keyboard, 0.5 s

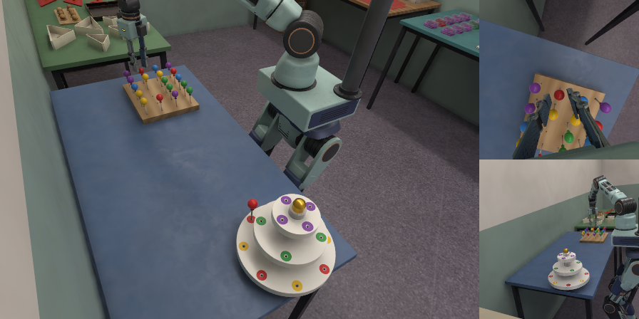R -368 590 1125, 0 100 0, 46 0 89, 40. Base. Camera 701, 5 70 71, 100 -7 0

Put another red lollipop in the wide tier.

> f16
